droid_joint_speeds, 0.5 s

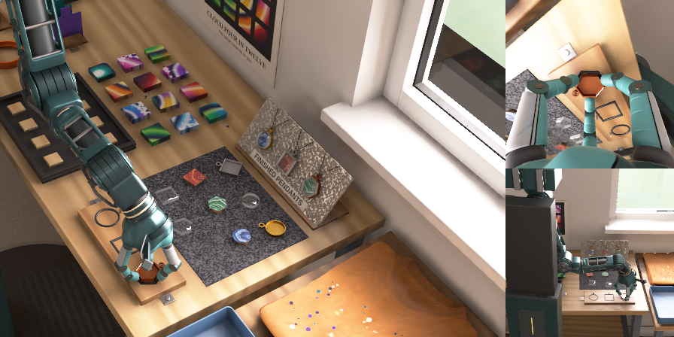R joints 83 10 87 22 -64 145, 169 -413 32, 0 0 -100, -63 78 0, 41, tips 0 -28 152, 25 14 152, -25 15 152. Torso joints 759. Base. Camera -185 -1383 1300, 36 62 -69, 90 -44 7

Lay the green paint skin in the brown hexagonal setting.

[0.00, 0.01, 0.15, -0.03, -0.15, 0.06, 0.65, 0.000, -0.010, 0.000, 0.008, 0.003, 0.000, -0.009, 0.005, 0.000, 0.000, 0.000, 0.000, 0.000]
